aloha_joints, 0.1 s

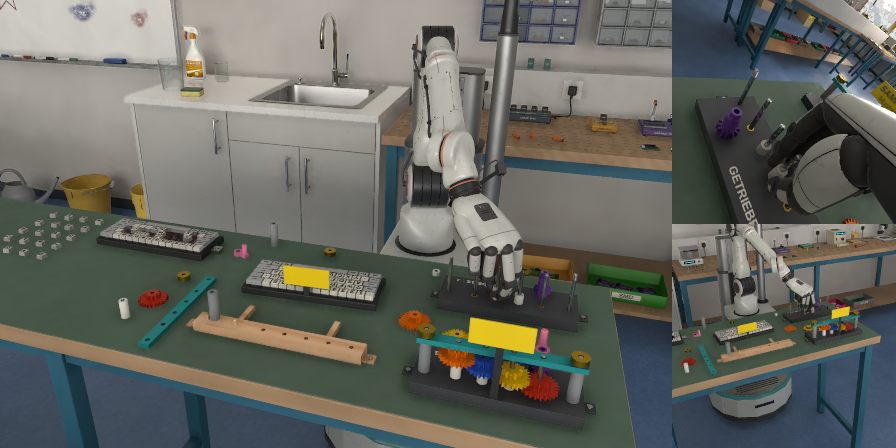R joints -16 -13 130 28 36 -59, 478 220 899, 0 9 -100, 76 65 6, 8, tips 21 49 176, 34 79 179, 9 79 178, -15 60 80, -31 59 73. Torso joints 361. Base. Camera 1560 249 1513, -86 -30 -41, -32 95 0
[-0.279, -0.221, 2.272, 0.490, 0.632, -1.037, 0.06, 0.021, 0.049, 0.176, 0.034, 0.079, 0.179, 0.009, 0.079, 0.178, -0.015, 0.060, 0.080, -0.031, 0.059, 0.073, 0.361, 0.000, 0.000, 0.000]

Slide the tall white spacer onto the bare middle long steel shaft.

[-0.279, -0.220, 2.273, 0.491, 0.631, -1.037, 0.09, 0.021, 0.048, 0.176, 0.034, 0.081, 0.179, 0.009, 0.082, 0.178, -0.014, 0.060, 0.080, -0.031, 0.059, 0.072, 0.361, 0.000, 0.000, 0.000]
